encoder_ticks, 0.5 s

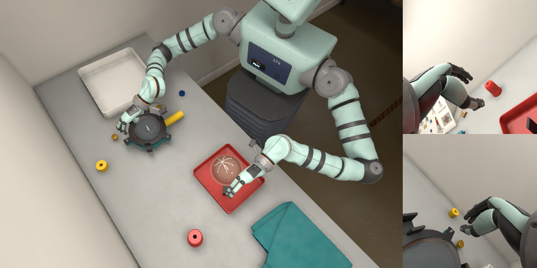R joints 52 48 -28 103 47 -93 79, 640 -253 137, 32 -8 -95, 93 -15 33, 13, tips 13 27 105, 18 52 106, 3 52 105. L joints 50 66 -41 129 34 -79 94, 563 200 168, 55 -5 -83, -83 7 -55, 50, tips 13 -8 104, 18 -70 106, 3 -71 105. Torso joints 196. Base. Camera 816 268 979, -37 -31 -88, -66 75 1
2643,2597,1735,3225,2587,989,2948,13,13,27,105,18,52,106,3,52,105,2621,2798,1586,3511,2440,1150,3114,50,13,-8,104,18,-70,106,3,-71,105,196,0,0,2048

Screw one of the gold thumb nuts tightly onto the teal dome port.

2708,2637,1764,2980,2806,1061,2695,35,13,16,105,18,64,106,3,64,105,2659,2838,1537,3517,2469,1344,2920,54,13,-6,104,18,-73,106,3,-73,105,196,0,0,2048
